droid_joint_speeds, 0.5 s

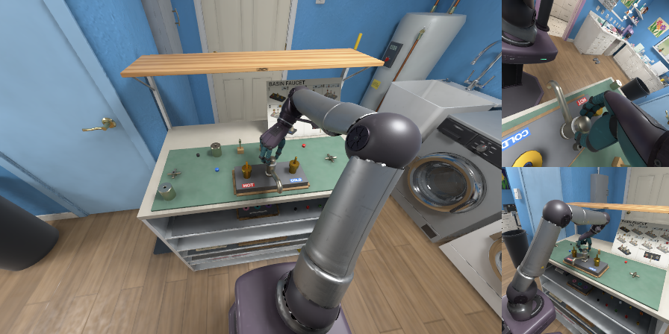R joints 33 31 34 75 15 97 -121, 487 -3 129, 0 0 -100, -51 86 0, 32, tips 15 24 125, 24 70 126, 6 70 126, -10 40 66, -22 39 60. Torso joints 553. Base. Head -7 46. Camera 22 143 580, 69 -9 -72, -13 -99 0

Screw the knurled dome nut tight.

[0.08, -0.12, -0.06, 0.16, 0.18, -0.23, 0.23, 0.89, 0.008, 0.074, -0.034, -0.004, -0.035, -0.012, -0.002, -0.035, -0.015, 0.000, 0.000, -0.006, 0.001, 0.000, -0.002, 0.000, 0.000, 0.000, 0.000, 0.00, 0.00]
